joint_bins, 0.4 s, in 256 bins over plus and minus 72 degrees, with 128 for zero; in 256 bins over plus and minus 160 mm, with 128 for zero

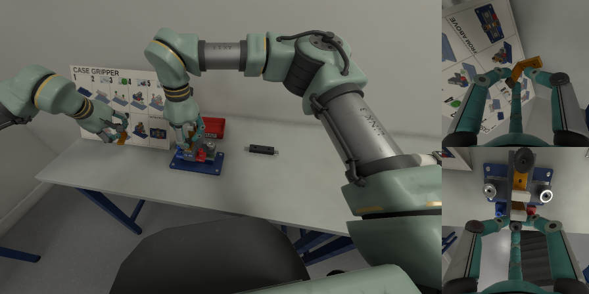R joints 106 7 -93 88 -110 109 0, 474 38 160, 1 0 -100, -70 -71 0, 23, tips 0 -19 146, 17 10 146, -17 10 146. L joints 95 55 -86 110 -136 91 -155, 583 278 148, 52 -5 -85, -85 8 -53, 24, tips 0 26 147, 16 -7 148, -16 -7 148. Torso joints 319. Base. Camera 106 -10 504, 68 -10 -72, -15 -99 0

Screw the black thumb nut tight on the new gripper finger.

127 129 129 128 127 128 105 41 128 128 128 128 128 128 128 128 128 128 128 128 128 128 128 128 18 128 128 128 128 128 128 128 128 128 128 128 128 128
